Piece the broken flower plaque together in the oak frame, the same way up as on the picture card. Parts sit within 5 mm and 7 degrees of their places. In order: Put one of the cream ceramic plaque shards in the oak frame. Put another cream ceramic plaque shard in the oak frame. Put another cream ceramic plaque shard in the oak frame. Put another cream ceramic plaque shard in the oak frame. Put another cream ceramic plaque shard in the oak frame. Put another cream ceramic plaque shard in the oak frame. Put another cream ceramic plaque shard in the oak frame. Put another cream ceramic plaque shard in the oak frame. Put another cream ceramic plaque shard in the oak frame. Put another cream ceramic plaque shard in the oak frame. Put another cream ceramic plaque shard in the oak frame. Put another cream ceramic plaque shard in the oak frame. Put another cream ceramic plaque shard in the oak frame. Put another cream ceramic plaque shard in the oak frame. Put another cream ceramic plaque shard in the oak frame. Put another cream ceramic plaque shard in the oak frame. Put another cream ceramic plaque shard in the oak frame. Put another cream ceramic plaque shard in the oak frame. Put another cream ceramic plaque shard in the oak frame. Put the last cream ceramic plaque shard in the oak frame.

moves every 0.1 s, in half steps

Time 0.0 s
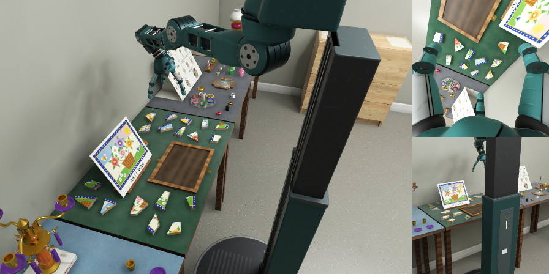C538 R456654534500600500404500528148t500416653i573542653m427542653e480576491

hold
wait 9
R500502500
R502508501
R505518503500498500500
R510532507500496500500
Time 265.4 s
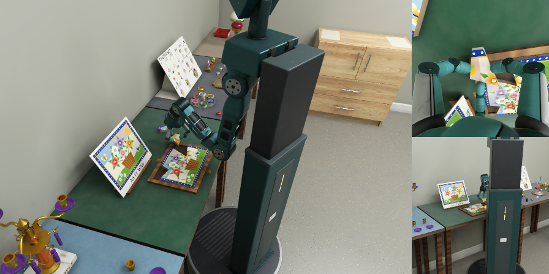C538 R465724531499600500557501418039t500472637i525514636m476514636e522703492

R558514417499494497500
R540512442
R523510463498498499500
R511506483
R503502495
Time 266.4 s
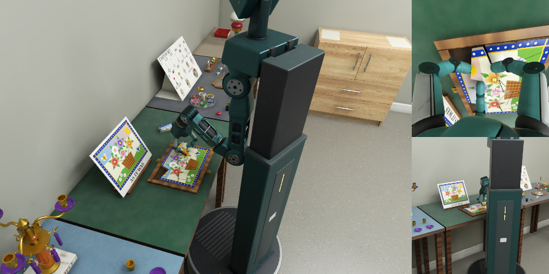C538 R473727520500600500559500419039t500473636i525515637m476514636e535703485

R500514500
R500514500
R501512498
R503510495i487493493m510496495
R503508495t500505499i492495496m508495496
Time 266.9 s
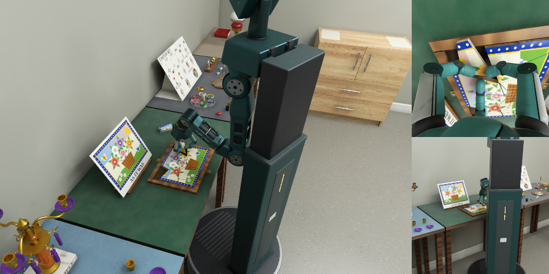C538 R473730519500600500559500419018t500481632i514508631m485509632e538703484

Rt500504500i495497499m505497498
R501502498t500496504i503502506m497501505
Rt500500504i502501506m499501506
Rt500502504i500500505m499500505
Rt500499502i503501502m497502502
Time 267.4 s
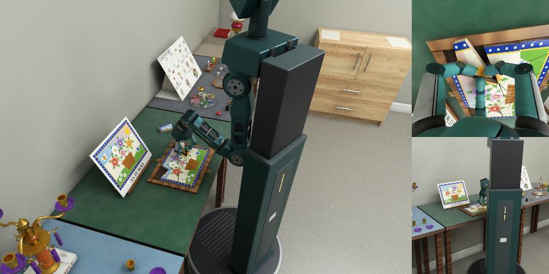C538 R474730519500600501559501419017t500483636i514508636m486508636e539703483

Rt500490501i509505500m492505500
Rt500482501i516510500m487507500
Rt500482501i515509500
Rt500486501i507504500
Rt500491501i501501500
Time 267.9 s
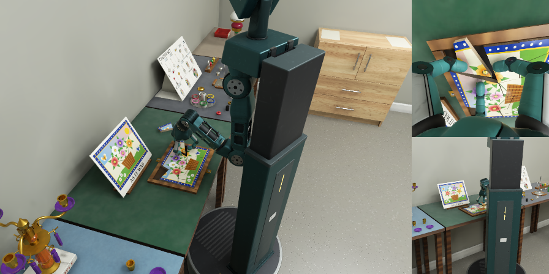C538 R474730519500600501559501419050t500464636i529517636m474515637e539703483

Ri498499500
Rt500498500
Rt500500501
Rt500501501
Rt500502501
Rt500502501m499500500
R500498500t500503501
R500492500t500503501
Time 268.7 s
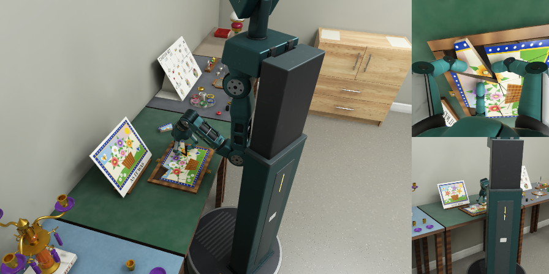C538 R474730519500600501559501419048t500466637i527516636m473516637e539703483

R494486513490500493500t500503501
R484480528479500485500t500502500
R481486533479500485500
R484498528488500492500t500500499
R493510514i501500500
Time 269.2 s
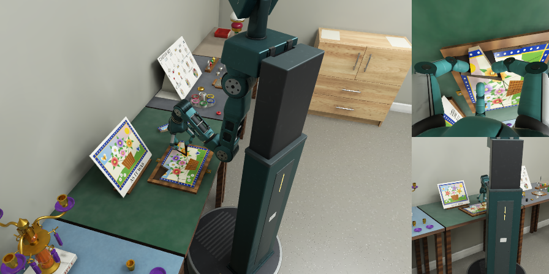C538 R470728525508599489559486420047t500468637i527516636m472516637e525703490

R500512504
R500512500
R500510500
hold
R504502497
